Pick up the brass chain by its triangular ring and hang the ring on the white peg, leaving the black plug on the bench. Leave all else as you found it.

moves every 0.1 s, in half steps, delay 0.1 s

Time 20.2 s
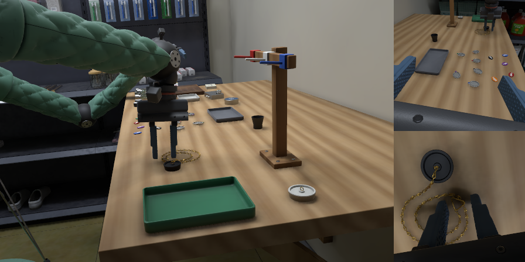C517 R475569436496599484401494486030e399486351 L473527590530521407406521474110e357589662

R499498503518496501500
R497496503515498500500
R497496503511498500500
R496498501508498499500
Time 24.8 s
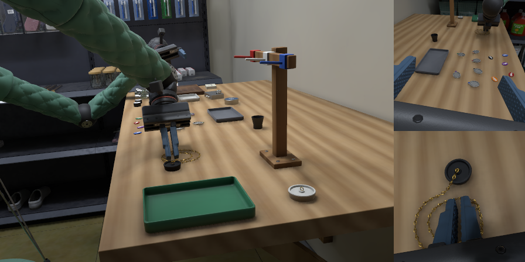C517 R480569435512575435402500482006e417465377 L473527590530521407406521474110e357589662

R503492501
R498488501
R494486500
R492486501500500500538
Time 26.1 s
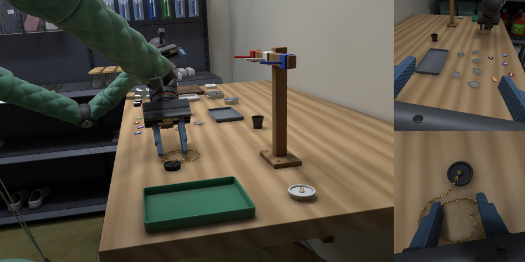C517 R480567435512575435402500482044e416464376 L473527590530521407406521474110e357589662

R488502496
R494504500
R499502503
R503498501
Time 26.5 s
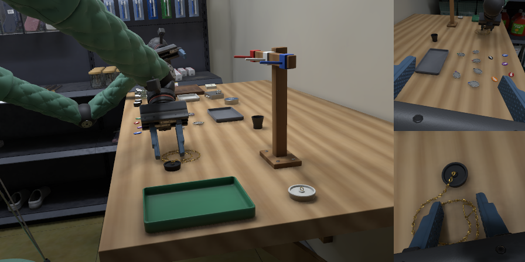C517 R479569435511574434401500483044e416464376 L473527591530521407406521474110e357589662

R505496502
R504496505
R505496507
R504496505
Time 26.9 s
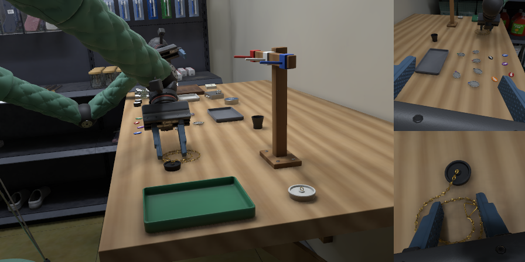C517 R480569435511574434401500483044e417464377 L473527590530521407406521474110e357589662

R503496503
hold
R494492500
R487490499
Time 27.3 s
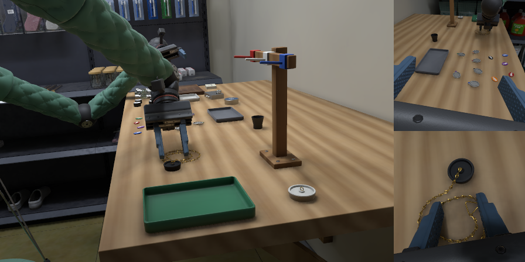C517 R481569436511574434401500483044e418464378 L473527590530521407406521474110e357589662

hold
hold
hold
hold
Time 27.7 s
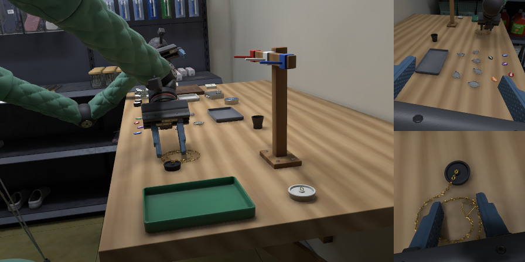C517 R480568436512574434401500483044e417464377 L473527591530521407406521474110e357589662

hold
hold
hold
hold
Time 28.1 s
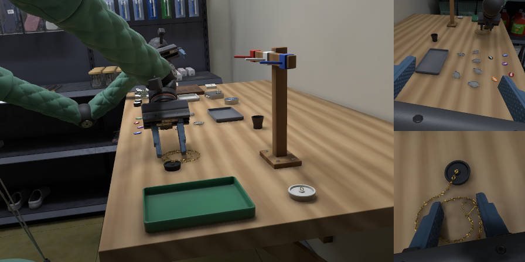C517 R480568436511574434401500483044e417464377 L473527590530521407406521474110e357589662

R497496499500494500464
R497498499500486500500
R496498500501484502500
R496498500500484500500
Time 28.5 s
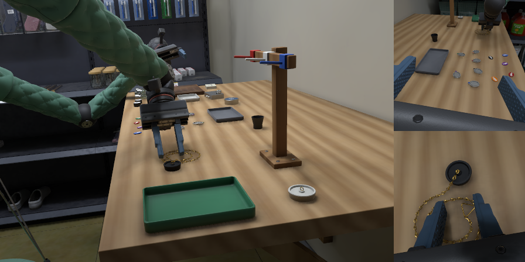C517 R480568435515574435403500477025e416464376 L473527590530521407406521474110e357589662

R498496501502490499500
R498496501
hold
hold
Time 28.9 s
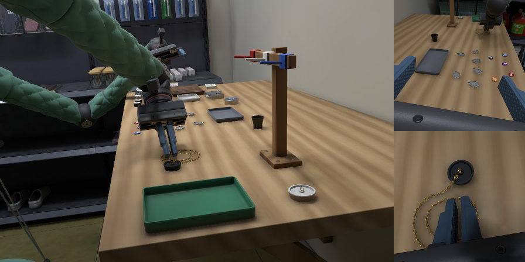C517 R480568435519575436404500471007e414464374 L473527591530521407406521474110e357589662

hold
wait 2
R497500499
R497504499
R498506501e516510513
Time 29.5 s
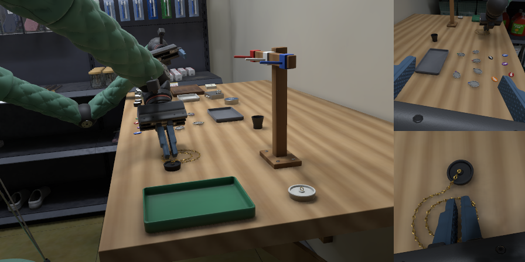C517 R479569435519575436404500471007e414464374 L473527590530521407406521474110e357589662

R498504501497500499500e516506513
R498502501e517506515
R498496501500500500500e511500511
hold
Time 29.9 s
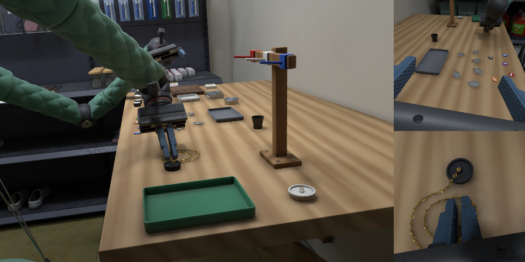C517 R480570435519574435404500471007e415465375 L473527591530521407406521474110e357589662

hold
hold
hold
hold
R498496501500500500497
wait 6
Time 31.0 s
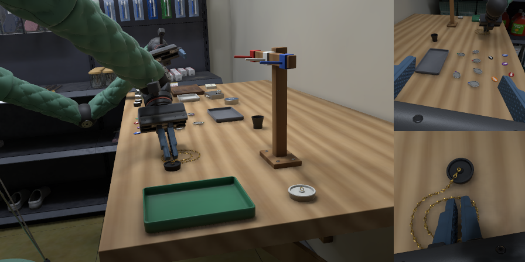C517 R480570435519575436404500471007e415465375 L473527590530521407406521474110e357589662

hold
hold
hold
R498494501496500500500
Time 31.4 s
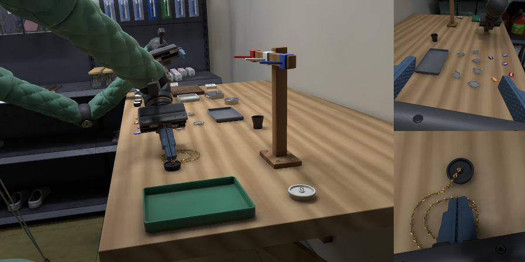C517 R480570435519575436404500471001e415465375 L473527590530521407406521474110e357589662

R498492501492500501500
R496490501486498503500
R496490500483498507500
R496490495481500507500
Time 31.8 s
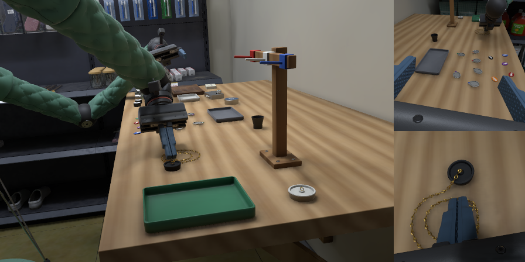C517 R480569435518571432404497471001e417463378 L473527590530521407406521474110e357589662

R495492493481500506500
R494496491484500504500
R494496491488500503500
R495498493494500502500
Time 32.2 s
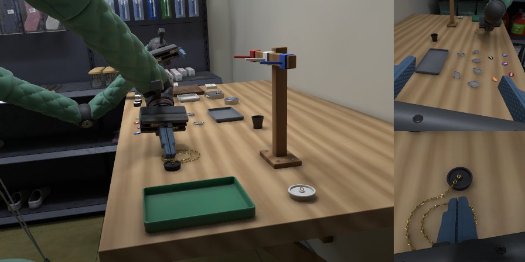C517 R479568434516563424405489471001e420460385 L473527590530521407406521475110e357589662

R497500497
hold
R498498501500500500508
hold
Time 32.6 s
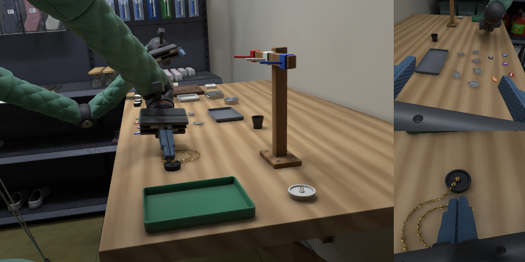C517 R479569433515561422405487472001e421460386 L473527590530521407406521474110e357589662

hold
hold
R498494501
R498492501
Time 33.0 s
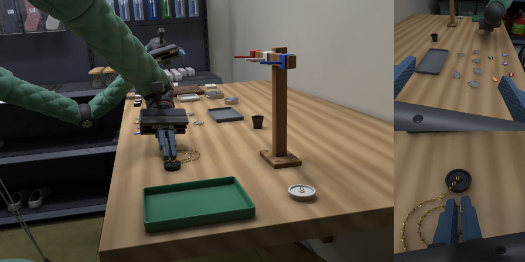C517 R479569433515561422405487472007e421460386 L473527591530521407406521474110e357589662

R498490501
R496488500506500498500
R496486500513500495521
R493490499519498494500
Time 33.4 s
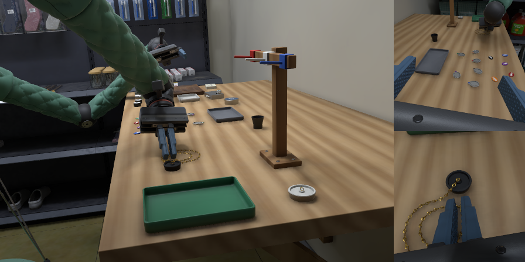C517 R479568433515562423405488472007e420460385 L473527591530521407406521475110e357589662

R488496498519498494500
R488500496519500494500
R491500499516500496500
R494500500509500496500
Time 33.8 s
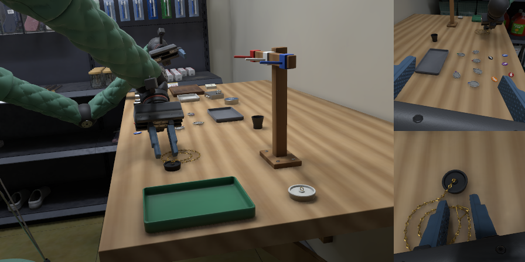C517 R477567432518572433405496470028e413463374 L473527590530521407406521474110e357589662

R496498501
hold
hold
hold
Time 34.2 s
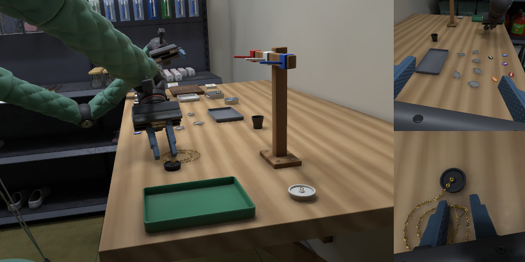C517 R477568432519574436405499470028e412465371 L473527591530521407406521474110e357589662

R497498499499496503500
R498502501499488507500
R498504501499486509500
R498504501
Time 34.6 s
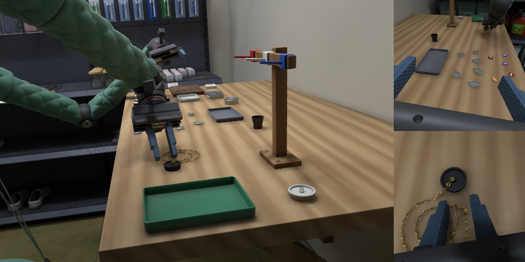C517 R477569432521574436407495464028e411465371 L473527590530521407406521474110e357589662

R498506501
R498508501
R498506501
R498496501
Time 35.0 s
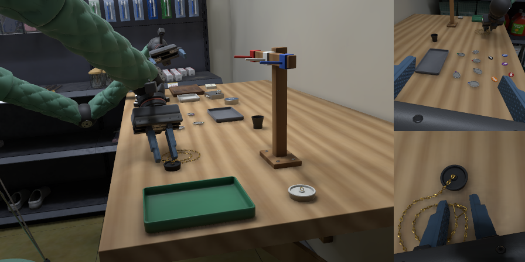C517 R477570432521574436407495463028e412465371 L473527591530521407406521474110e357589662

hold
hold
hold
hold
hold
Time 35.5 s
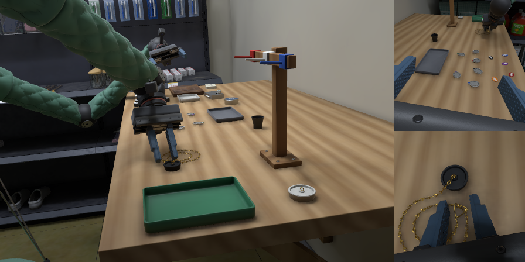C517 R477570432521574437407494463028e412465372 L473527590530521407406521474110e357589662

R497496499500500500497
hold
hold
R496496501500500500497
hold
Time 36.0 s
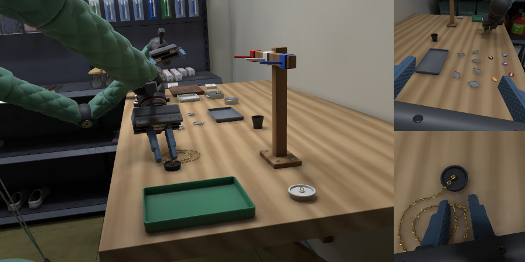C517 R477570432521575437407494463022e412465371 L473527590530521407406521474110e357589662

R498496501500500500497
hold
R498496501499500498497
hold
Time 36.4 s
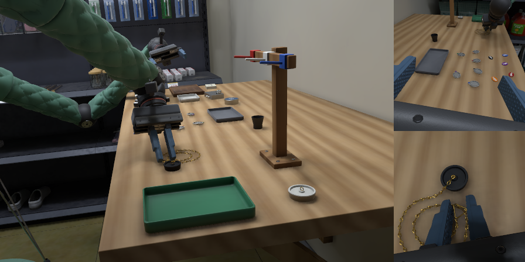C517 R477570432520575437407494463017e412465371 L473527590530521407406521474110e357589662

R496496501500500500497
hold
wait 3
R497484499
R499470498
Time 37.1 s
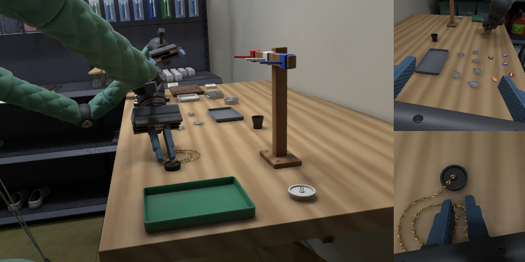C517 R477569432521575437407494463017e412465371 L473527590530521407406521474110e357589662

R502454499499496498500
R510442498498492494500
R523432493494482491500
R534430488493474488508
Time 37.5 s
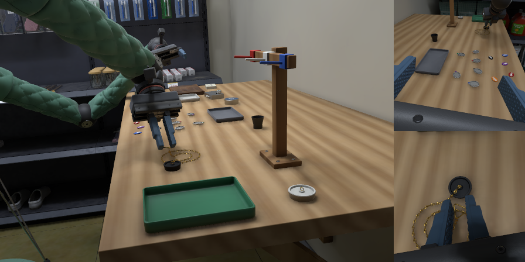C517 R479560432525574437409496459018e408462369 L473527591530521407406521474110e357589662

R540428488492470486500
R544426487493468483500
R542428487493468483500
R542430487491468482500
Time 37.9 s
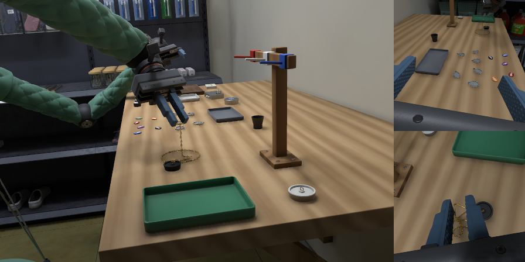C517 R489544429548566442421503438017e398460362 L473527590530521407406521474110e357589662

R539436489491468482500e474514474
R537440491493468483500
R535446490493468483500
R532448489491468484500
